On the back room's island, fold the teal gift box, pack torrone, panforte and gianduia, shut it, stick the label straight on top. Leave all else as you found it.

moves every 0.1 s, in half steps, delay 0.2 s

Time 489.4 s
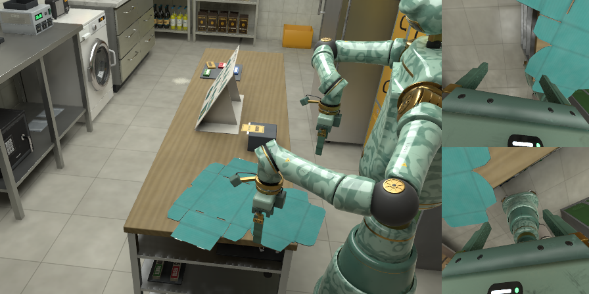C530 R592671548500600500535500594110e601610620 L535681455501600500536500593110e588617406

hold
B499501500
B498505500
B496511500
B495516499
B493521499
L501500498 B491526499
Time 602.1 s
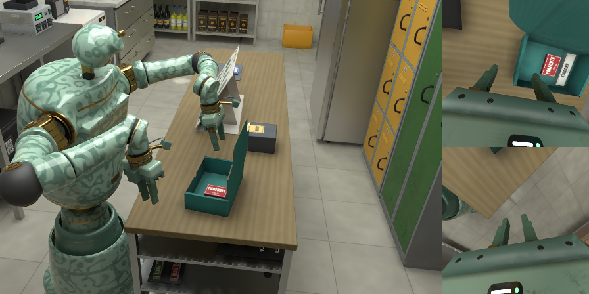C530 R457677475516599496581485443026e398627425 L505681564524597493475499403072e485632637

L430468619506510500500
L427468616508520499500
L435470616510524501500
L448470613510524501500
L468476615510526501500
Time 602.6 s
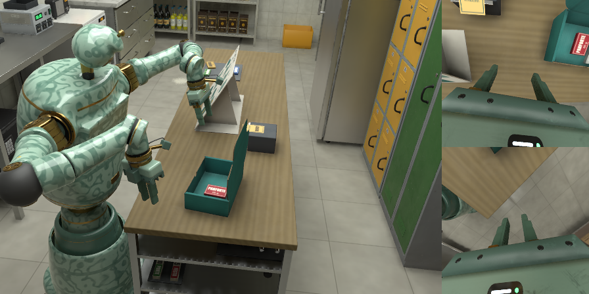C530 R457677475516599496581485443026e398627425 L490673595524597493466502406072e468630667

L481482618510526501500
L481490626508526499500
L471494636508526499500
L450500644508526499500
L439506651511526499500
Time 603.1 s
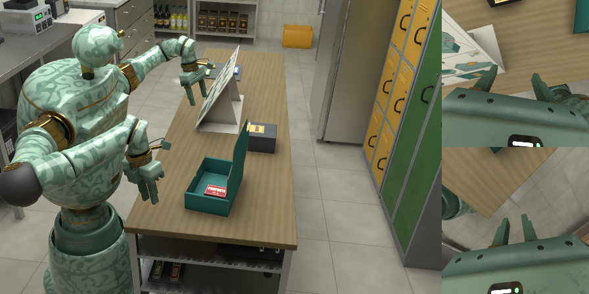C530 R457677475516599496581485443026e398627425 L482668626524597494445508417072e441638688

L456514652511526499500
L487518647511526499500e400538496
L510520643510526501500e436522495
L515520642511526499500
L512518642510526498500
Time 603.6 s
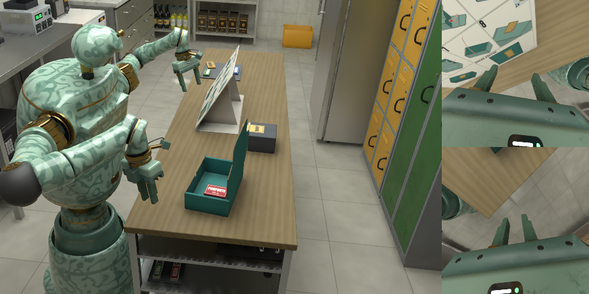C530 R456677475516599496581485443026e398627425 L474670663524597495427515433072e406652693

L512518634510524498500
L511516610508518499500
L509512579507514498500
L503506542
L500502516503502500500
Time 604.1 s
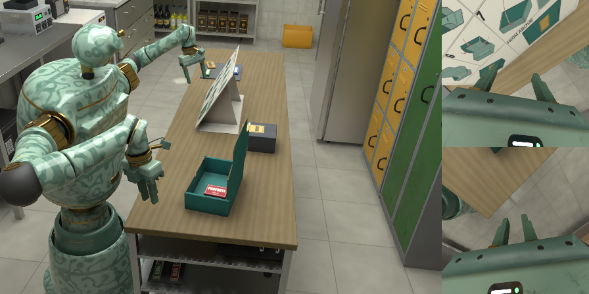C530 R457677475516599495581485443026e398627425 L478674695524597496415519450072e402657692

hold
L500498500
hold
B500503500
B499508501
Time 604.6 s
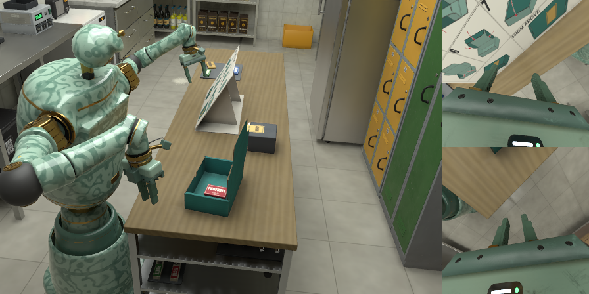C530 R457677475516599495581485443026e398627425 L478675698524597497414520452072e403658692

B499513503
L499502504 B498519504
B498524504
B497529505
B496534507
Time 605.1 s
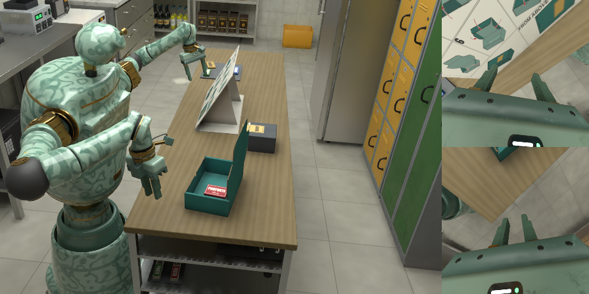C530 R458677482516599496581485443026e400627430 L478675705524597497415520452072e403658697

B496539508
B496543508
B495547508
B495549509
B494552510
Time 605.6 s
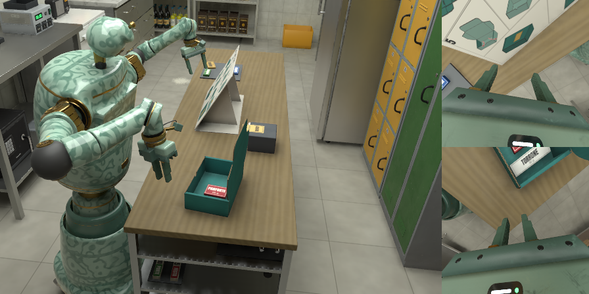C530 R464677503516599496582485445026e406627449 L478675727524597498416520449072e402658716

B494554510
B494556510
B494557510
B494557511
B494556511
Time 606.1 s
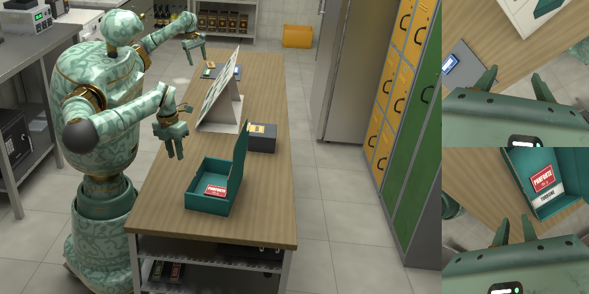C530 R470677535516599497584485448026e414627477 L476675759524597498418520446072e401658745

B494556510
B495554510
B495553510
B495550509
B495547508
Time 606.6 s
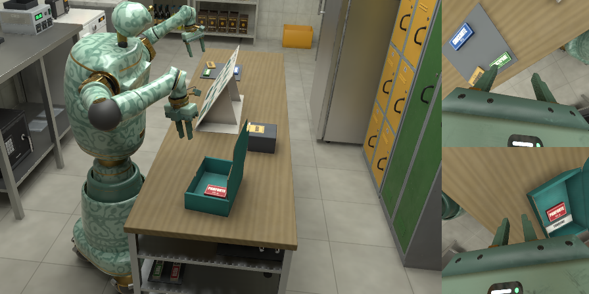C530 R475677567516599497586485452026e422627508 L473675792524597499420520443072e399658775

B495544508
B496539508
B496535507
B497530505
B497526504
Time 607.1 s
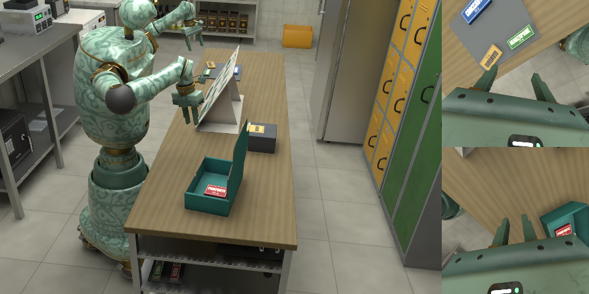C530 R479677594516599497588485454026e427627534 L469675818524597500422520441072e396658799

B498520504
B499514503
B499509502
hold
hold
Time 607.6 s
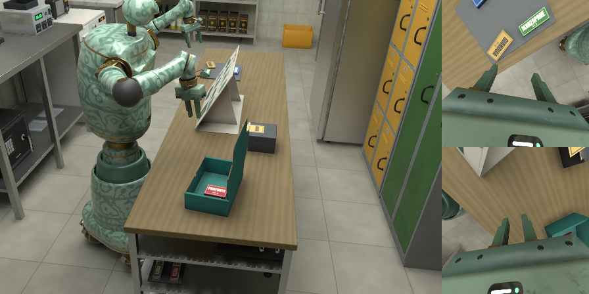C530 R480677606516599498588485456026e429627547 L468675830524597500423520440072e394658812

hold
hold
hold
hold
hold
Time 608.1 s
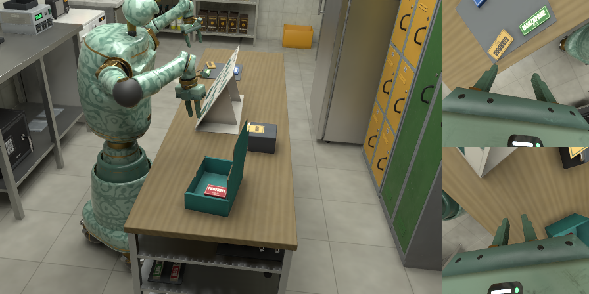C530 R480677606516599498588485456026e430627548 L467675830524597500423520440072e394658813

L503502500500502500500
L516514503497510503500
L533528507492520506500
L553544511489532509500
L568556513485542511500
L575562514485548511500
